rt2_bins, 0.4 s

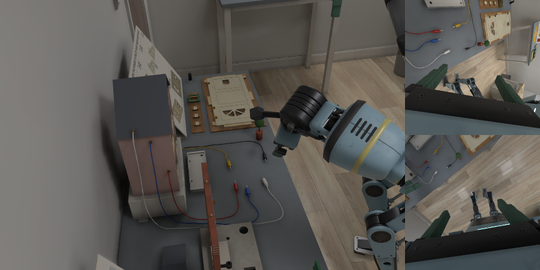R 360 67 446, 0 0 -100, 0 -100 0, 110. L 449 348 226, 18 -62 -76, -21 -78 59, 110. Camera 412 1080 793, 26 -74 -62, -96 -27 -8

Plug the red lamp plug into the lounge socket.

0 128 128 128 128 128 128 0 159 105 94 176 113 108 0
